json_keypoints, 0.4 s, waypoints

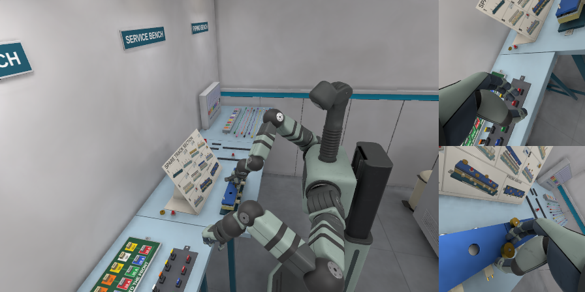R 443 -46 83, 0 0 -100, 48 -88 0, 36, tips 12 15 104, 20 63 105, 5 64 105, -8 34 55. L 429 374 151, 0 0 -100, -90 43 0, 24, tips 13 -21 104, 19 -57 105, 5 -57 105, -8 -34 55. Base. Camera 234 893 842, 26 -84 -48, -96 -26 -6
{"right": {"points": [443.2, -45.5, 203.1, 429.8, -21.4, 83.0, 456.4, -70.4, 83.1], "thumb": [12.4, 14.8, 104.0], "index": [20.3, 62.8, 105.1], "middle": [5.3, 63.5, 105.1], "ring": [-8.2, 33.5, 55.0]}, "left": {"points": [429.1, 374.2, 271.4, 409.0, 383.4, 151.5, 448.4, 364.7, 151.4], "thumb": [12.6, -21.1, 104.1], "index": [19.5, -57.3, 105.0], "middle": [4.7, -57.3, 105.0], "ring": [-8.1, -34.0, 55.1]}, "base": [0.0, 0.0, 0.000]}

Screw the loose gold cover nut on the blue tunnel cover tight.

{"right": {"points": [441.3, -47.2, 203.3, 415.6, -35.1, 83.5, 465.8, -59.6, 83.2], "thumb": [11.9, 14.7, 104.2], "index": [20.2, 62.4, 105.1], "middle": [5.3, 63.4, 105.2], "ring": [-8.2, 33.5, 54.5]}, "left": {"points": [428.5, 373.9, 271.8, 408.3, 383.3, 151.8, 447.9, 364.5, 151.7], "thumb": [12.5, -21.1, 104.1], "index": [19.4, -57.3, 105.0], "middle": [4.7, -57.3, 104.4], "ring": [-8.1, -33.9, 54.6]}, "base": [0.1, 0.0, 0.000]}
